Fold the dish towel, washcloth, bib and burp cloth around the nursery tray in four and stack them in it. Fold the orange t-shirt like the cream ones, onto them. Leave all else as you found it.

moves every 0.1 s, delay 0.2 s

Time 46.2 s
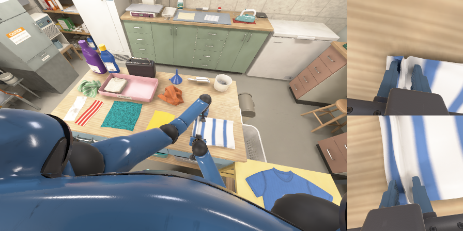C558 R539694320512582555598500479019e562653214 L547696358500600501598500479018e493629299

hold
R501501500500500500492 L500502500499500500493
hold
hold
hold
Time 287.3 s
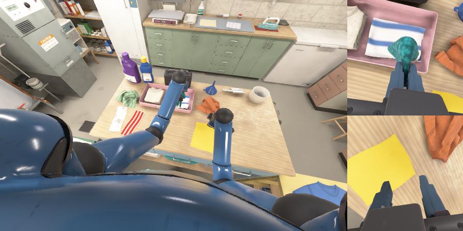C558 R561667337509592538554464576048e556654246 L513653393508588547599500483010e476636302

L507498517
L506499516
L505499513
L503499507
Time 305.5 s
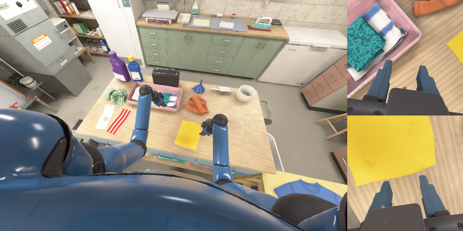C558 R550693332480597517537491592048e556654244 L485676377536588530540514409044e454649284

R494511498498497503500 L526514470496516503500
R495511498497497503500 L526515470496516503500
R496511498497498503500 L526517470496516503504
R496512498498498503500 L525517471497515503500
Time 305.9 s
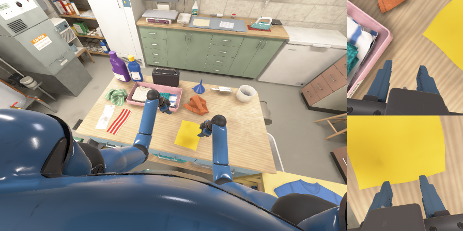C558 R547698331476596513533496594048e556654245 L495682365536591518518512402047e457651279

R496512498499498502500 L524518472497515503500
R496512499499499501500 L522519475497514503500
R496512499 L519520477497514503500
R497512500 L516520480497513503500
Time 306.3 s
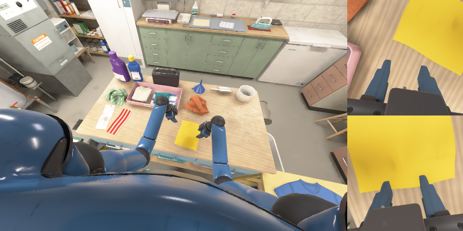C558 R545703331472596509531500595048e556654246 L506690353534594505494507400048e459651276

R497512500 L513520482497512502500
R498511500 L510520485498510502500
R499510499 L508520488498508502500
R500508499 L506522490
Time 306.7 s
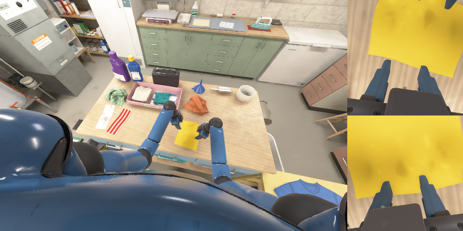C558 R544710331472596509531500595048e556654245 L514700343529595494473502404048e461651275

R500507500 L504524493500501500500
R500505500 L502523496
R500504500 L501520498
R500503500 L500512499
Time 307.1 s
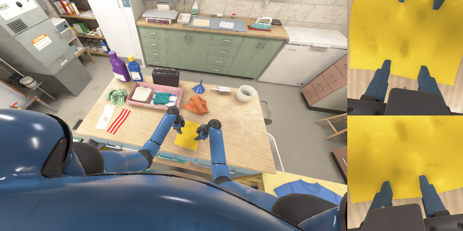C558 R544713330472596509531500595048e556654245 L516710340528596491470500405048e462652275

L500503500
hold
hold
R500501500500500500495 L500502500500500500495
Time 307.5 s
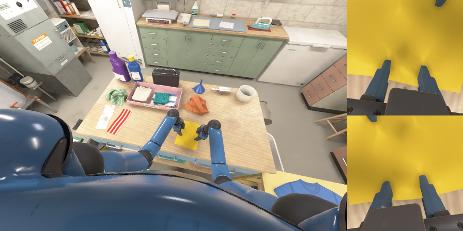C558 R544713331472596509531500595048e556654246 L516713340528596492470501405048e462652275

hold
hold
hold
hold
hold
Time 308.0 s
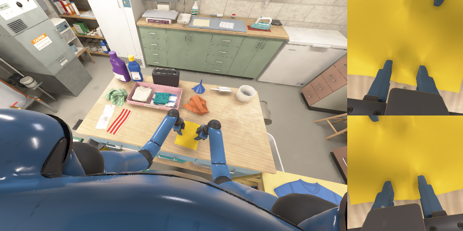C558 R544713331472596509531500595043e556654246 L516713340528596492469501405043e462652275

R500501500500500500494 L500502500500500500494
hold
hold
hold
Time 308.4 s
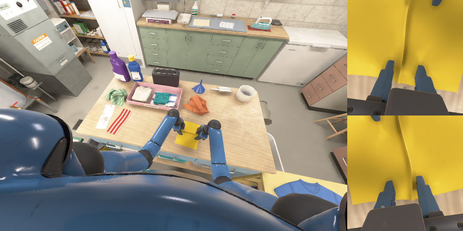C558 R544713331472596509531500595037e556654246 L516713340528596492469501405037e462652275

R500501500500500500493 L500502500500500500493
hold
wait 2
R500501501500500500494 L500502500500500500493
hold
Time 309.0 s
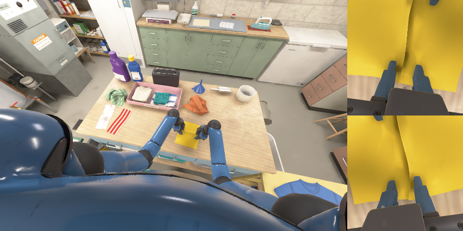C558 R544713331472596509531500595030e556654246 L516713340528596492469501405031e462652275

hold
R500501500
R500501500500500500493 L500502500500500500494
hold
hold
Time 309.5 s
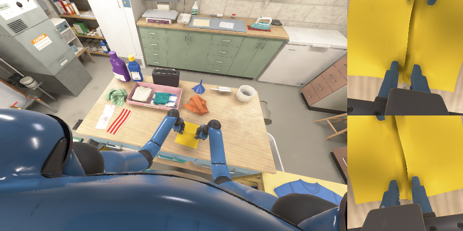C558 R544713331472596509531500595018e556654246 L516713340528596492469501405018e462652275

hold
R500501500500500500494 L500502500500499500493
hold
hold
hold
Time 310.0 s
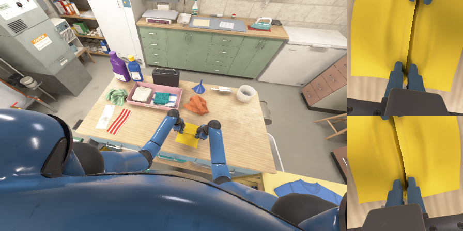C558 R544713331472595510531500595012e556654245 L516713340528596492470501405012e462652275

R500501500499500500494 L499502500499500500494
R500501500499500500494 L499502500499500500494
R501501501500500500500 L500502501500500500500
hold
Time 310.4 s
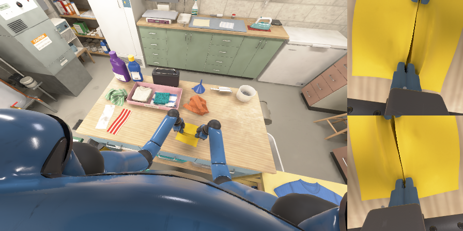C558 R544713331472595509531500595004e556654246 L516713340529595492470501405004e462652275

R500501500
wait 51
R501501500500500500521 L499502500500500500521
L499501500
hold
R500500500
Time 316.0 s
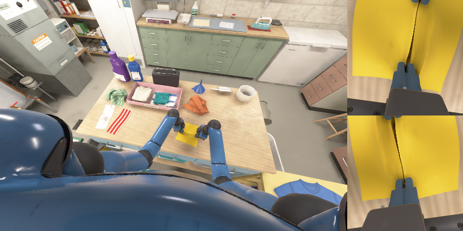C558 R544713331472595509531500595004e556654245 L516713340529595492469501405004e462652275

hold
hold
hold
hold
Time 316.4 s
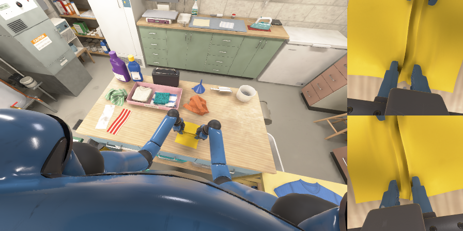C558 R544713330472595509531500595025e556654245 L516713340529595492469501405025e462652274

R500500500500500500520 L500501500500500500520
hold
hold
hold
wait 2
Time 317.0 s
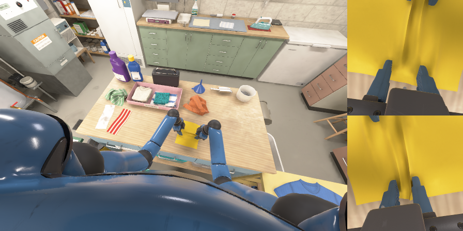C558 R544713330472595509531500595045e556654245 L516713340529595492469501405045e462652274

hold
hold
R500500501500500500515 L499501500500500500515
hold
R500500500
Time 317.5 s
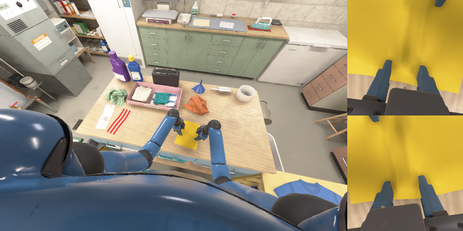C558 R544713331472595509531500595059e556654245 L516713340529595492469501405045e462652275

hold
L500501499
hold
R500500500500500500512 L500501499500500500513
hold
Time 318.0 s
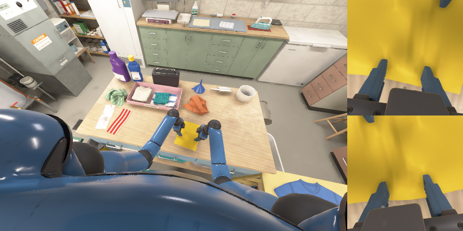C558 R544713331472595509531500595060e556654245 L516713340529595492469501405059e462652275

hold
hold
hold
hold
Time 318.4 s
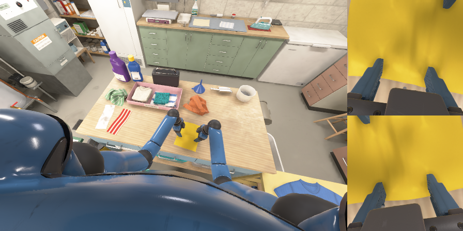C558 R544713331472595509531500595072e556654245 L516713340529595492469501405072e462652275

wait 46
R500498500 L499499500
R500494500 L499495500
R500494500 L500494500
R500497499
hold
hold
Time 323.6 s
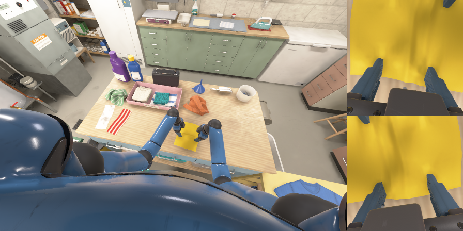C558 R544711330472595509531500595072e556654245 L516712340529595492469501405072e462652274

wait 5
R499499498500500500460 L499499498500500500460
R499499496500500500460 L498499495500500500460
R499500494500500500460 L497500493500500500460
R499501494 L498501493
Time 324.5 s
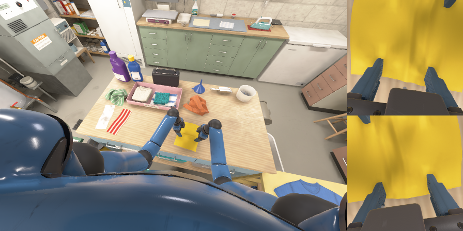C558 R544711329472595509531500595072e556654244 L515711339529595492469501405072e461652273

R499501497500500500470 L499501496500500500461
R499501499 L500502499
R500502500
L500502501
